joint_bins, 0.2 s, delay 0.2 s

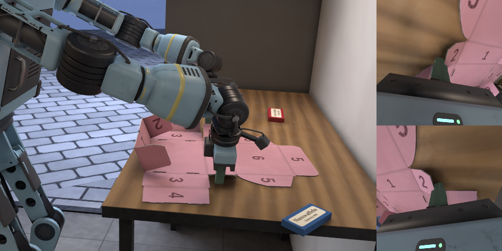R joints 80 22 -78 42 91 -70 13, 601 -208 31, -2 31 -95, 3 -95 -31, 0. L joints 73 27 -69 57 82 -69 25, 580 192 31, 2 -35 -94, 5 -94 35, 0. Torso joints 488. Base. Camera 530 -1164 480, -1 95 -32, 100 3 5

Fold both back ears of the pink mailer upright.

129 130 130 135 129 128 132 0 130 129 126 132 133 129 128 0 128 128 128 128
